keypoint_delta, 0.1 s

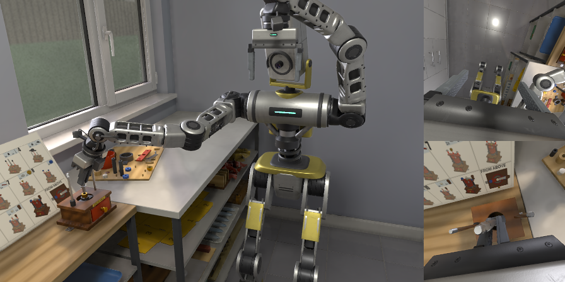R -446 485 1023, -44 88 17, 35 0 94, 10. L 162 139 906, 0 100 0, -93 0 36, 110. Base. Camera 624, -1 33 94, 100 3 0

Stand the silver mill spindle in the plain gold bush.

R500502500503499510496499491 L500500500 B500500500
